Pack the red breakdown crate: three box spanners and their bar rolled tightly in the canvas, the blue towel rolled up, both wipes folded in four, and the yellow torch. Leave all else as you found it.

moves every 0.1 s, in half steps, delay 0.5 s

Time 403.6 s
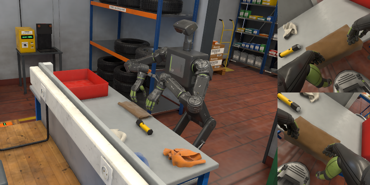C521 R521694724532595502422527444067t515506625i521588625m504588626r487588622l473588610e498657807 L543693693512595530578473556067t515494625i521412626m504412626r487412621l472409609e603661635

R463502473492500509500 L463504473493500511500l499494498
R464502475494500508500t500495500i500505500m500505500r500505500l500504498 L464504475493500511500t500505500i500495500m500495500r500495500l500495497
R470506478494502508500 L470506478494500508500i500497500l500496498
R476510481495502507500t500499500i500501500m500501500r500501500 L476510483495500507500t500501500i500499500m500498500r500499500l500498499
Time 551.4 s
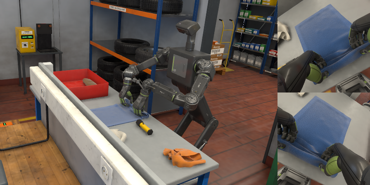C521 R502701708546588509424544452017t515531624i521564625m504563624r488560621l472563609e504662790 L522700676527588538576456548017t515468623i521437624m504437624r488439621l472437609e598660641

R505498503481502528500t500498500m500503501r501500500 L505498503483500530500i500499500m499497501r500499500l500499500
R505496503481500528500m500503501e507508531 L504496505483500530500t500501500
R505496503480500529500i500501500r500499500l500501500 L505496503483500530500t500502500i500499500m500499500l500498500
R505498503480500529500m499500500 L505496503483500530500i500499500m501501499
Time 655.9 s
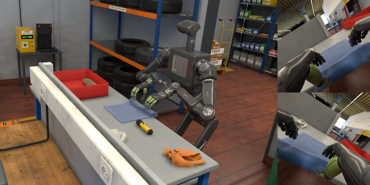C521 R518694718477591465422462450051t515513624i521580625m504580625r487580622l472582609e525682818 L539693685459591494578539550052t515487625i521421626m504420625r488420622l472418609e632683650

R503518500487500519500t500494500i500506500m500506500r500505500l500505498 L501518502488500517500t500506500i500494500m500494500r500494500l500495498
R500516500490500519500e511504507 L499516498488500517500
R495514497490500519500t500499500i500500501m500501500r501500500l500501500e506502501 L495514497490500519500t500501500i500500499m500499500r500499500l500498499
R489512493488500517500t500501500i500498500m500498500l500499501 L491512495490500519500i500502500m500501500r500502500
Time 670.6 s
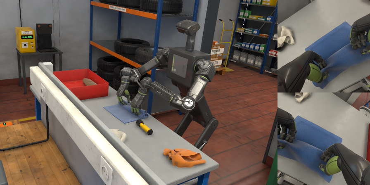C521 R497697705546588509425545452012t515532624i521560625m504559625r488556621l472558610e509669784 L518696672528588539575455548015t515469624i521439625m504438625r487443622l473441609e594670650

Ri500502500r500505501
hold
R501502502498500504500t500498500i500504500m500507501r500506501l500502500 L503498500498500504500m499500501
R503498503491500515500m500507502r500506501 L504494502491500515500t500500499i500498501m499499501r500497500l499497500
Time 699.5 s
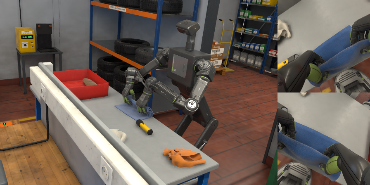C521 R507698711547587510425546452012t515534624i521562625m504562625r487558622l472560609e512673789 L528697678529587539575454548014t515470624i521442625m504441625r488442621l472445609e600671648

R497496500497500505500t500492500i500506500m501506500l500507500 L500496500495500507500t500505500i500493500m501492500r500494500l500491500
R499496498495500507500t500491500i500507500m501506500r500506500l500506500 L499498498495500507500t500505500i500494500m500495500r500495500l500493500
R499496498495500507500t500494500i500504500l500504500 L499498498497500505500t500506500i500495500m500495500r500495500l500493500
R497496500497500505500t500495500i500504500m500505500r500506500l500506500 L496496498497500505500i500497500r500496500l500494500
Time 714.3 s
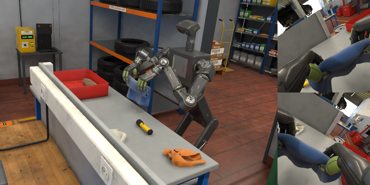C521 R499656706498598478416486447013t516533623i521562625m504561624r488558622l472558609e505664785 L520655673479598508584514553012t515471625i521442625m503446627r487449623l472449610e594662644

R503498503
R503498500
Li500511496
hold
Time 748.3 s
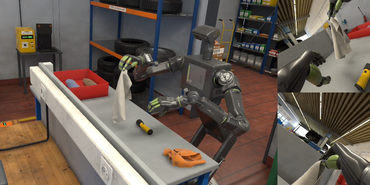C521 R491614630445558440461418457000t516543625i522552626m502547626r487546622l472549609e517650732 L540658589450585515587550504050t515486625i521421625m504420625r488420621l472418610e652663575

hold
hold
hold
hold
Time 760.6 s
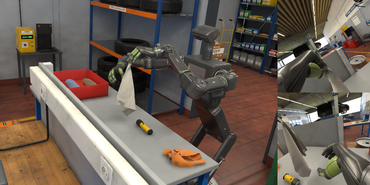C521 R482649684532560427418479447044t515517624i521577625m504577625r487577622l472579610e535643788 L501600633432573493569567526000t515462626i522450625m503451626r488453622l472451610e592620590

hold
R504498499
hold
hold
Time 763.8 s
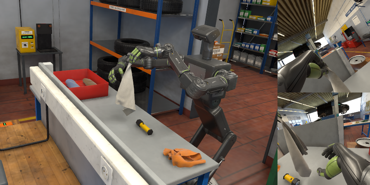C521 R482649684532560427418479447044t515517624i521577625m504577625r487577622l472579610e535643788 L501600633432573493570567526000t515462626i522450625m503451626r488453622l472451610e592620590

R502504436489498480500t500502500m500498500
R502504439490498482500t500506500i500497500r500497500l500497500
R502504439489498480500t500500501m500497500 L504498499
R503504441489498480500t500506499i500497500m500499500r500497500l500498500
R503504441489498480500t500499500m500497500
R503504441489500480500t500506499i500497500m500499500r500497500l500497500
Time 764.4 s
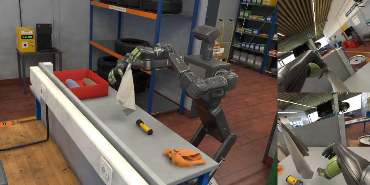C521 R482649679536555425417483447043t515518624i521576625m504577625r487576622l472578610e533647783 L502600634432573493570567526000t515462626i522450625m503451626r488453622l472451610e592620590

R504506438489500480500t500499500m500497500
R503504443490498482500t500505499i500498500m500499500r500499500
R503502466494498489500t500498500i500501500m500501500
Rt500504500i500498500m500499500
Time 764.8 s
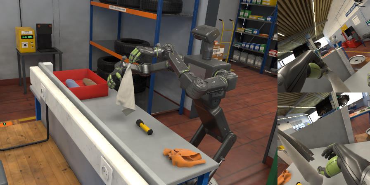C521 R482651665545543422416491447036t515522625i521573625m504574625r487573622l472575610e528654772 L501600633432573493570567526000t515462626i522450625m503451626r488453622l472451610e592620590

R503496500t500497501i500500501
hold
Ri500501500
hold
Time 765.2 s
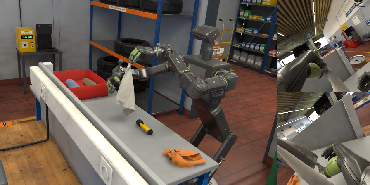C521 R482652652552529420416499446031t515525624i521570625m504571625r488571622l472573610e525659760 L501600633432573493570567526000t515462626i522450625m503451626r488453622l472451610e592620590

hold
hold
hold
hold
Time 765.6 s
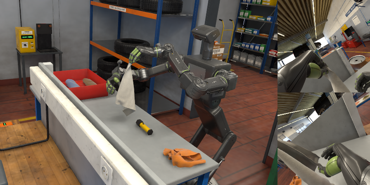C521 R482652651552528419416500446030t515525624i521570626m504571625r488571622l472573610e525660759 L502600634432573493570567526000t515462626i522450625m503451626r488453622l472451610e592620590

hold
hold
hold
hold
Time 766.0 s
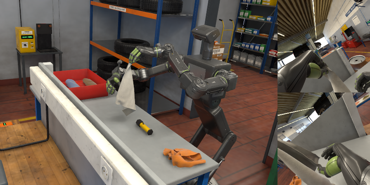C521 R482652651552528419416500446032t515524624i521571625m504571625r488571622l472573610e525659759 L501600633432573493570567526000t515462626i522450625m503451626r488453622l472451610e592620590

hold
R511502486
R520506471t500501500r500499500
R525508464i500499500m500499500
R526508466m501500500e497502487
R523508468m500499500
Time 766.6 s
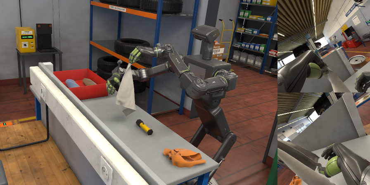C521 R482652651552528419416500446032t515524624i521571625m504571625r488571622l472573610e525659759 L501600633432573493570567526000t515462626i522450625m503451626r488453622l472451610e592620590

R520508471t500504500i500495500m500495500r500496500l500495500
R520506474
R516504479i500499500m500499500r500495500l500494500
R511502486t501512497i500495498m500498499r500495500l501495500
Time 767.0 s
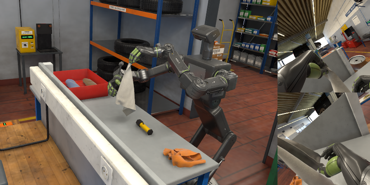C521 R486654645552528419416500446031t515524624i521570625m504570625r488570622l472573610e525661756 L501600633432573493570567526000t515462626i522450625m503451626r488453622l472451610e592620590

R508500494t500504500i500495500m500495500r500495500l501494500
Ri500496500m500496500r500495500l500493500
Rt499499501i500498501m500496500r500495500l500494499
Rt499502500i500496500m500496500r500495500l500494499
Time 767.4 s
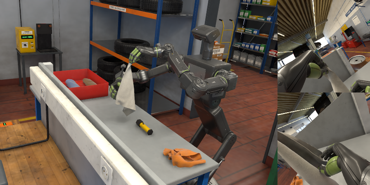C521 R489656639552528419416500446023t515528624i521566625m504566625r488567622l472568610e525661754 L501600633432573493570567526000t515462626i522450625m503451626r488453622l472451610e592620590

Rt500504500m500496500r500495500l500494500
R503498497i500495500m500496500r500495500
Rt500504500i500496500m500496500r500495500l500495500
Rt500504500i500496500m500496500r500495500l500494500
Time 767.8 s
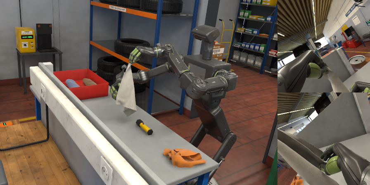C521 R490656638552528419416500446015t515532624i521562625m504562625r488561622l472561610e525662753 L501600633432573493570567526000t515462626i522450625m503451626r488453622l472451610e592620590

Rt500504500i500495500m500496500r500494500
Rt500504500i500495500m500495500r500494500
Rt500504500i500495500
Rt500505500i500494499m500495500
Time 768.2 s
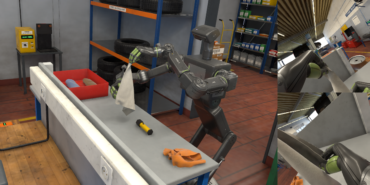C521 R490656638552528419416500446007t515536624i521557625m504558625r487555622l472555610e525662753 L501600633432573493570567526000t515462626i522450625m503451626r488453622l472451610e592620590

Rt500506500i500494498m500495500
Rt500507499m500495500
Rt501512496i499491497m500498498
Rt503523490i498486494m501495496
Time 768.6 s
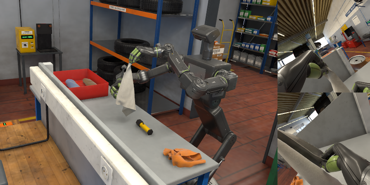C521 R490656638552528419416500446000t515539625i521553626m504553625r487548622l472549610e525662752 L501600633432573493570567526000t515462626i522450625m503451626r488453622l472451610e592620590

Rt504533485i497481492m501492495
R503498500t504532485
hold
Ri497482492
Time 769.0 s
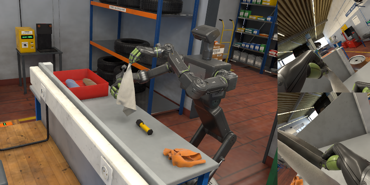C521 R490656638552528419416500446000t514539626i522552626m504549626r487546622l472549609e525662752 L501600633432573493570567526000t515462626i522450625m503451626r488453622l472451610e592620590

hold
hold
hold
hold
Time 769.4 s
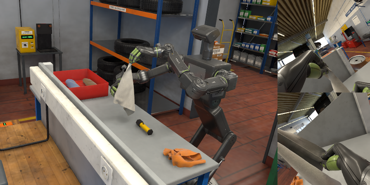C521 R490656638552528419416500446000t514541625i522550626m504550626r487546622l472549609e525662752 L501600633432573493570567526000t515462626i522450625m503451626r488453622l472451610e592620590

hold
hold
hold
hold
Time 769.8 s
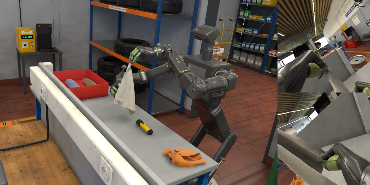C521 R490656638552528419416500446000t514541625i522550626m504550626r487546622l472549609e525662753 L501600633432573493570567526000t515462626i522450625m503451626r488453622l472451610e592620590

hold
hold
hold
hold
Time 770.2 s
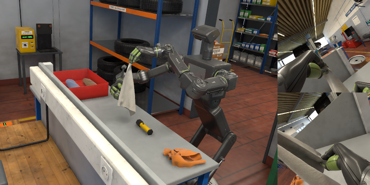C521 R490656638552528419416500446000t514541625i522550626m504550626r487546622l472549609e525662753 L501600633432573493570567526000t515462626i522450625m503451626r488453622l472451610e592620590

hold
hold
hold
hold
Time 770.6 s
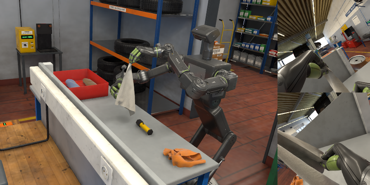C521 R490656638552528419416500446000t514541625i522550626m504550626r487546622l472549609e525662753 L501600633432573493570567526000t515462626i522450625m503451626r488453622l472451610e592620590

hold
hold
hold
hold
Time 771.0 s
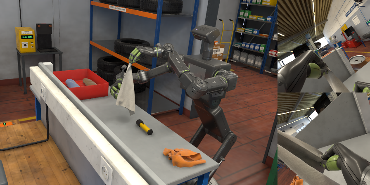C521 R490656638552528419416500446000t514541625i522550626m504550626r487546622l472549609e525662753 L501600633432573493570567526000t515462626i522450625m503451626r488453622l472451610e592620590

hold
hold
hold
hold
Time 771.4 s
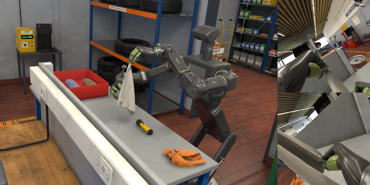C521 R490656638552528419416500446000t514541625i522550626m504550626r487546622l472549609e525662753 L501600633432573493570567526000t515462626i522450625m503451626r488453622l472451610e592620590

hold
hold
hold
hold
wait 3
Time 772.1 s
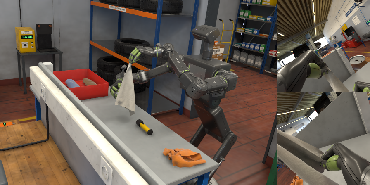C521 R490656638552528419416500446000t514541625i522550626m504550626r487546622l472549609e525662753 L501600633432573493570567526000t515462626i522450625m503451626r488453622l472451610e592620590

R510482502507504512500 L516506487502498499500
R515468506515508524500 L527514473500496497500
R518462506516510529500 L533518465500494497500
R518464506514510527500 L533518465502494499500
R516464507517508527500 L530518468503494497500
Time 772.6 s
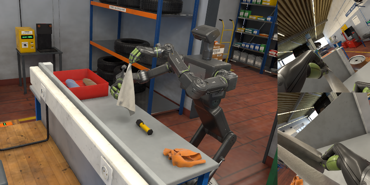C521 R490656638552528419416500446000t514541625i522550626m504550626r487546622l472549609e525662753 L501600633432573493570567526000t515462626i522450625m503451626r488453622l472451610e592620590

R516464507517508527500 L530518470502494496500
R516464507516510529500 L532520469502494496500
R518466506516510529500 L532518466500496497500
R518464503517508527500 L532518466500496497500
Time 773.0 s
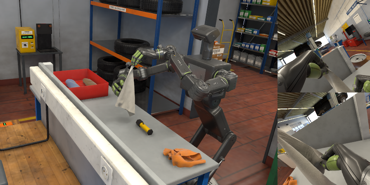C521 R492652639543541420414492450000t514542625i522550626m504550626r487546622l472549609e522655756 L506603629434574492570566528000t515462626i522450625m503451626r488453622l472451610e595623587

R518466503516508526500 L533518468502494496500
R519466505516508526500e488474489 L532518469502494496500e530508480
R519466505516508529500e489472486 L530518468502494496500e534508478
R518466506516508529500 L530518468500494497500e532510482
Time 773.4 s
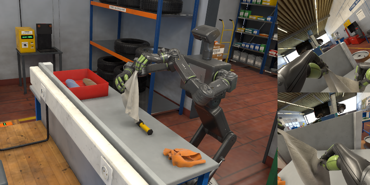C521 R494646641527558423413480454000t513542625i522550626m504550626r487546622l472549609e520650758 L512608622435576490570564532000t515462626i522450625m503451626r488453622l472451610e600626582

R518466506517510527500 L532518469500494497500e535512479
R518466506516510526500 L532518469503494497500
R519466505514508527500 L530518468503494497500
R519468505516508529500 L529516469500496497500
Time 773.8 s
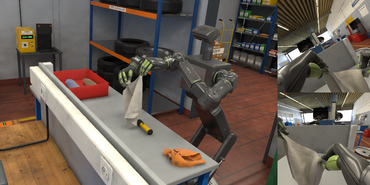C521 R497639642509571430416468456000t513542625i522550626m504551626r487546622l472549609e518645756 L519612615438577488570562536000t515462626i522450625m503451626r488453622l472451610e607629577

R518468506517510527500 L530518470500496497500
R517468505516510526500 L532518469502494496500
R517470505516508526500 L529516472502494496500
R513482503511504517500 L517510483
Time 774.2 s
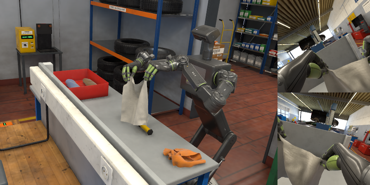C521 R499632644489579440421456458000t513542625i522550625m504551626r487546622l472549609e516639751 L525617608440579486570560540000t515462626i522450625m503451626r488453622l472451610e615631573

L507502497
hold
R500498503
hold
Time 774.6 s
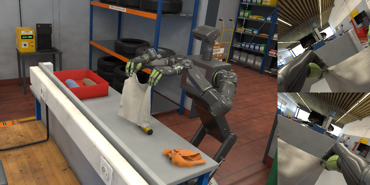C521 R502627645471581449427447457000t513542625i522550625m504551626r487546622l472549609e514634745 L530621602442580485569558542000t515462626i522450625m503451626r488453622l472451610e623634570

hold
B500499500
B499493500
B497483500
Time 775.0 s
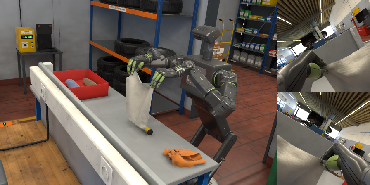C521 R503624645462581455431443456000t513542625i522550625m504551626r487546622l472549609e513631743 L534623598443581484569557544000t515462626i522450625m503451626r488453622l472451610e625635569

R499498508 B495471500
B494462500
B492453500
B491447500
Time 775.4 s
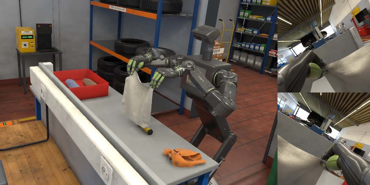C521 R503624645462581455431443456000t513542625i522550625m504551626r487546622l472549609e513631743 L533623598443581484569557544000t515462626i522450625m503451626r488453622l472451610e625635569

B490443500
B490441501
B490441501
B490441500
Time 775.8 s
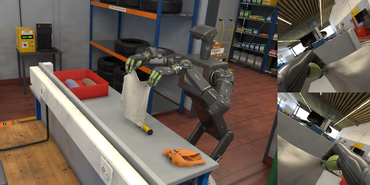C521 R499624655462581455431443455000t513542625i522550625m504551626r487546622l472549609e509631754 L529623608443581485569557544000t515462626i522450625m503451626r488453622l472451610e620635580

B491445500
B492450500
B493457500
B494466500
